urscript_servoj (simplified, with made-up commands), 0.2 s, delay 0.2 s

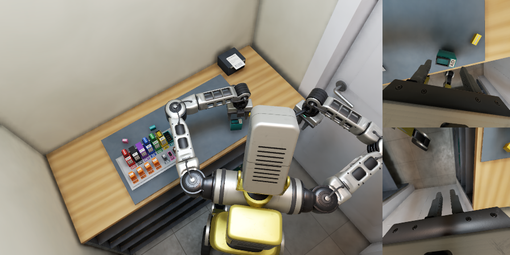R joints 100 50 -86 109 -80 99 -75, 411 -200 184, 0 0 -100, 70 72 0, 20. L joints 96 26 -94 93 -85 89 79, 457 79 119, 0 1 -100, 22 -98 -1, 70. Torso joints 412. Base. Camera -249 120 1301, 46 13 -88, 15 -99 -6
right: servoj([1.7485, 0.8688, -1.4955, 1.9092, -1.3948, 1.7332, -1.3102])
right: rq_move(210)
left: servoj([1.6767, 0.4525, -1.6408, 1.6216, -1.4777, 1.5506, 1.3831])
left: rq_move(93)
set_torso([0.412])
set_base([0.000, 0.000, 0.0000])

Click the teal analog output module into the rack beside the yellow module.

left: servoj([1.6600, 0.4597, -1.6479, 1.6295, -1.4957, 1.5282, 1.3884])
set_base([0.000, 0.000, -0.0005])
